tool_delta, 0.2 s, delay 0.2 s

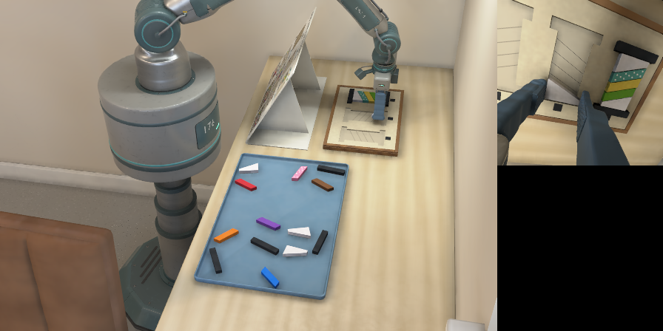R 355 1166 1727, 2 99 11, 23 -11 97, 54. Base. Camera 1992, -3 63 78, 100 5 0

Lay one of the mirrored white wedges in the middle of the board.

R501497500500500500496 B500500500
